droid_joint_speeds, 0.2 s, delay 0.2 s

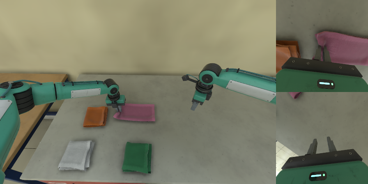R joints 79 58 -88 109 82 -85 -9, 542 -302 959, -1 -1 -100, 87 -49 -1, 35. L joints 76 29 -103 84 84 -64 53, 615 122 817, -1 -11 -99, -7 -99 11, 8. Torso joints 690. Base. Head 0 46. Camera 136 -1 1482, 69 0 -72, 0 -100 0

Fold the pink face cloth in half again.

[0.00, 0.00, 0.00, 0.01, 0.00, 0.00, 0.00, 0.68, 0.06, 0.02, 0.04, 0.09, 0.01, -0.08, 0.06, 0.96, 0.000, 0.000, 0.000, 0.00, 0.00, 0.00]
